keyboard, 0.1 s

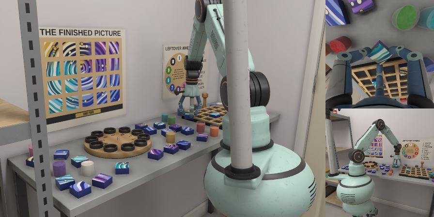R 146 386 1400, 0 100 -1, -1 1 100, 48, tips 0 -31 146, 29 16 146, -28 16 146. Base. Camera 1297, 1 25 97, 100 -2 0

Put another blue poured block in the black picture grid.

> d3 w4 q9 x15
